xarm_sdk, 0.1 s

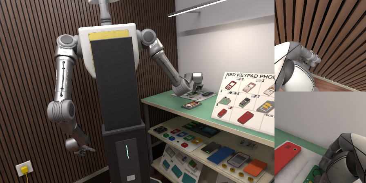R 376 -743 871, 41 14 -90, 49 -87 8, 8, tips 17 33 122, 19 68 123, 7 47 80, -11 43 71. L 168 250 623, 36 -66 -66, -63 -69 36, 104, tips 9 10 133, 25 -112 135, 6 -113 135, -11 -113 131. Base. Camera -1014 68 1319, 95 -18 -25, -22 -97 -11
right.set_servo_cartesian([376.2, -743.2, 870.6, 174.7, -25.2, 31.7])
right.set_gripper_position(63)
right.move_thumb(16.9, 33.4, 122.1)
right.move_index(18.5, 67.9, 123.5)
right.move_middle(6.8, 46.6, 79.8)
right.move_ring(-10.8, 43.3, 71.4)
left.set_servo_cartesian([168.4, 249.5, 622.8, 151.5, -41.8, -22.5])
left.set_gripper_position(850)
left.move_thumb(8.8, 9.9, 133.1)
left.move_index(24.9, -112.4, 134.8)
left.move_middle(6.4, -112.6, 135.3)
left.move_ring(-11.4, -113.3, 131.3)
base.move(0.0, 0.0, 0.0)

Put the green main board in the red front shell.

right.set_servo_cartesian([376.7, -742.2, 869.4, 174.8, -25.3, 31.6])
right.set_gripper_position(64)
right.move_thumb(16.8, 33.0, 121.8)
right.move_index(17.8, 67.9, 123.1)
right.move_middle(6.8, 46.6, 79.9)
right.move_ring(-10.8, 43.5, 71.8)
left.set_servo_cartesian([168.3, 249.5, 622.8, 151.5, -41.8, -22.5])
left.move_middle(6.5, -112.5, 135.3)
base.move(0.1, -0.3, 0.0)
